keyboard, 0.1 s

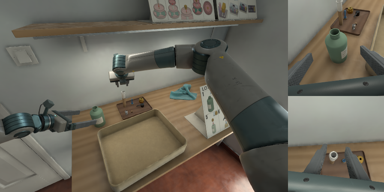R -139 385 653, -15 76 64, 97 0 24, 48. L -320 468 443, 42 58 70, 86 -1 -52, 128. Head -14 36. Camera 585, 0 59 81, 100 0 0

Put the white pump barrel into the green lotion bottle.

-
